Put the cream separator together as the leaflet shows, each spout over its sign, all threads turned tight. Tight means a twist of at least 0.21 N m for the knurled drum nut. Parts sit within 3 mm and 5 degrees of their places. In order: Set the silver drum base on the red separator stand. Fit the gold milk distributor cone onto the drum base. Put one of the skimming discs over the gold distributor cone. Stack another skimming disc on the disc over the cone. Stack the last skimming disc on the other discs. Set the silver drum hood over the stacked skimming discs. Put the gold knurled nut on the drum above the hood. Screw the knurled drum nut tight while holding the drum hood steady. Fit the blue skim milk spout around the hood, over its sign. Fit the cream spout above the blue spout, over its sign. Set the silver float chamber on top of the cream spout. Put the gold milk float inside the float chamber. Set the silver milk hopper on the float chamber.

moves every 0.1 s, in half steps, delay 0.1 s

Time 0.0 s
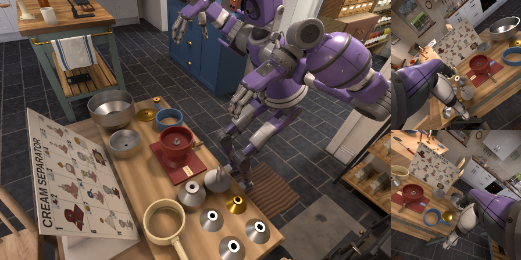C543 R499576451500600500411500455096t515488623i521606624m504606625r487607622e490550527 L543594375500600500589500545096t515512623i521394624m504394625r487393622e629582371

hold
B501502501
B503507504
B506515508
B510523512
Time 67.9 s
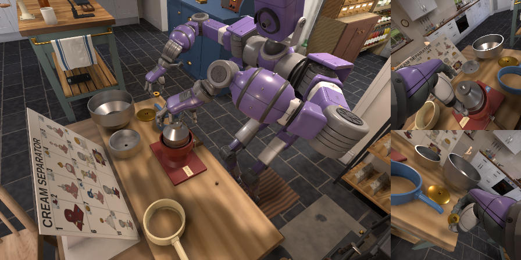C543 R457650470500600500415500447024t515527625i524565626m507566625r490542556e508594553 L491614377492599515599506516095t515508624i524399626m506398626r490460566e582582336

R531440408500478500500 L515500476531484508500
R534448401500476500500e437498440 L514500475533484510500e549520484
R535450399500476500500 L515502476533484510500e551520488
R535450404500478500500 L515500476530484510500e550522490
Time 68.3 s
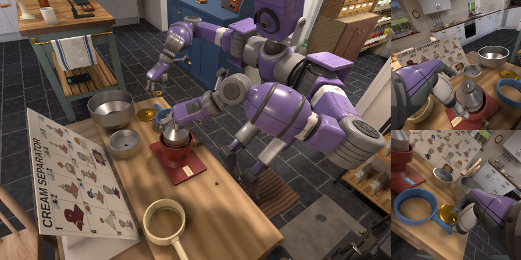C543 R463637452500600500424500435024t516527624i524565626m507566625r490544555e498595544 L494614373482592535596508528096t515512623i524399626m506394626r490460566e592587333

R536452402500478497500 L515500476531484508500e545520494
R533452402498476499500 L515502476531484508500
R533450402499476502500 L515500476530484510500
R536452402500476500500 L518504476530484510500
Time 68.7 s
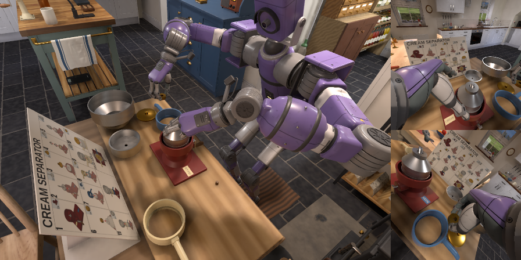C543 R471627432500600500436500423024t516527624i524565626m507566625r490544555e486592528 L496614369472581552591506541096t515512623i523399626m506394626r490460566e602591331

R537450400500478500500 L517500478531484508500
R535452404500478500500 L516502479531484508500
R533450402500478500500 L513502480528484509500
R533450402498478499500e489468402 L510502487518490506500
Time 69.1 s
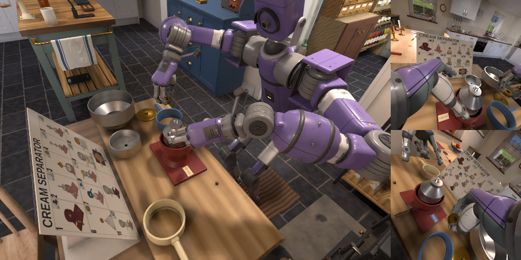C543 R478617411500600501449501414024t516527624i524565626m507566625r490544555e479588507 L499613365460566564585501552096t515512623i523399626m506394626r490460566e611595331

R534450401497476500500
R533452405499476502500
R533456410499478502500
R527474428499484502500
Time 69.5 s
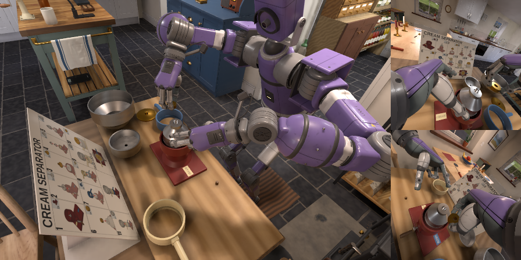C543 R485607391500600501465501406024t516527624i524565626m507566625r490544555e477582486 L500613364457562566584500555096t515512623i523399626m506394626r490460566e615596331

R520494447498488499500
R509518472498494499500
R503534490e498514499
R500528500
